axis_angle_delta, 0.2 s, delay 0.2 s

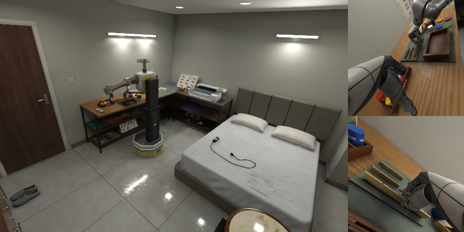R 612 2 61, 1 0 -100, 100 0 1, 0, tips 17 43 134, 24 58 133, 7 58 132, -11 43 72. L 490 361 182, 0 0 -100, -69 72 0, 104, tips 9 10 133, 25 -112 135, 6 -113 135, -11 -113 131. Base. Camera -1954 1803 1179, 55 -72 -43, -78 -63 5

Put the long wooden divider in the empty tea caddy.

right position: -4.5 0.0 3.5; rotation: 0.04 0.98 0.21 1.4; thumb: 0.4 2.0 -0.8; index: -0.2 -0.9 -0.4; middle: -0.1 -0.8 -0.5; ring: 0.0 0.0 0.0
left position: 0.0 0.0 0.0; rotation: 0.42 -0.90 0.05 0.1; thumb: 0.0 0.0 0.0; middle: 0.0 0.0 0.0
base: 0.0 0.0 0.0
